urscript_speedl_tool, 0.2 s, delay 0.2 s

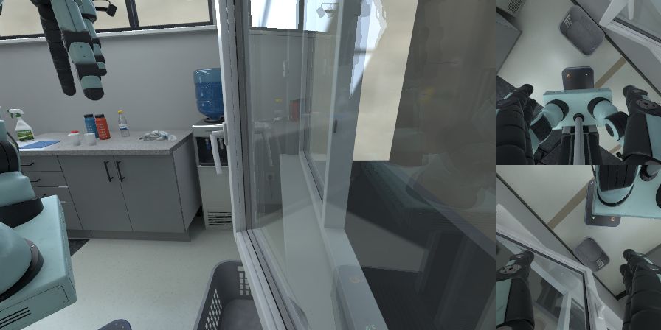R -263 6 402, 0 100 0, -63 0 78, 152, tips 0 -92 177, 15 90 178, -15 90 178. L -410 -27 686, 0 100 0, 63 0 -78, 152, tips 0 92 177, 15 -91 178, -15 -91 178. Camera 1338, -2 36 93, 100 4 0

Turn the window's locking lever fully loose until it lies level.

speedl(in_tool([-0.021, 0.014, 0.016, 0.09, -0.04, 0.00]), a=5) # right
rq_move(6) # right
set_thumb([0.000, 0.035, 0.000]) # right
set_index([0.000, -0.035, 0.000]) # right
set_middle([0.000, -0.035, 0.000]) # right
speedl(in_tool([-0.009, -0.030, -0.005, 0.00, 0.00, 0.00]), a=5) # left
rq_move(0) # left
set_thumb([0.000, 0.000, 0.000]) # left
set_index([0.000, 0.000, 0.000]) # left
set_middle([0.000, 0.000, 0.000]) # left
